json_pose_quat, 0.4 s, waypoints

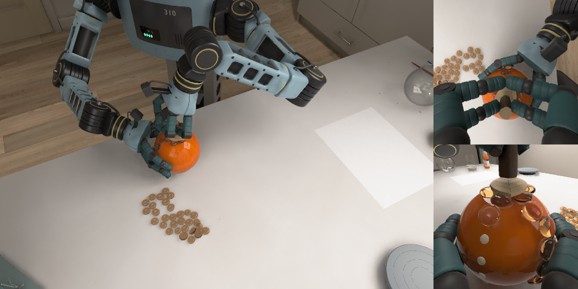R 463 182 52, -5 97 -25, 100 5 0, 112, tips 18 -68 130, 19 67 130, -19 66 130, -19 -67 131. L 481 170 141, 29 -34 -89, -76 -65 0, 0, tips 18 6 108, 19 -7 108, -19 -14 109, -19 13 109. Camera 911 440 719, -59 -20 -79, -32 95 0
{"right": {"position": [0.463, 0.182, 0.052], "rotation": [0.442, -0.547, -0.573, -0.422], "gripper": 0.112, "thumb": [0.018, -0.068, 0.130], "index": [0.019, 0.067, 0.130], "middle": [-0.019, 0.066, 0.130], "ring": [-0.019, -0.067, 0.131]}, "left": {"position": [0.481, 0.170, 0.141], "rotation": [0.098, 0.884, -0.406, 0.209], "gripper": 0.000, "thumb": [0.018, 0.006, 0.108], "index": [0.019, -0.007, 0.108], "middle": [-0.019, -0.014, 0.109], "ring": [-0.019, 0.013, 0.109]}}

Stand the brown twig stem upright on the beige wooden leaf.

{"right": {"position": [0.464, 0.182, 0.051], "rotation": [0.442, -0.544, -0.575, -0.422], "gripper": 0.104, "thumb": [0.019, -0.064, 0.131], "index": [0.020, 0.062, 0.132], "middle": [-0.018, 0.058, 0.133], "ring": [-0.018, -0.056, 0.134]}, "left": {"position": [0.481, 0.172, 0.139], "rotation": [0.096, 0.884, -0.407, 0.208], "index": [0.019, -0.006, 0.107], "middle": [-0.019, -0.011, 0.107], "ring": [-0.019, 0.010, 0.107]}}
